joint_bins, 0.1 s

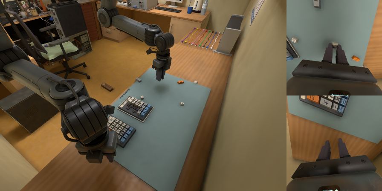R joints -14 2 -1 108 19 -95 43, 348 -270 100, 0 0 -100, 87 49 0, 28. L joints -22 2 -1 110 -15 -88 -2, 299 230 69, 0 1 -100, 31 95 1, 16. Torso joints 626. Base. Camera 526 -348 537, -36 61 -71, 85 52 2

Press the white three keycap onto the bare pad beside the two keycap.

128 128 128 128 128 128 128 76 133 136 107 125 122 126 126 27 128 128 128 128
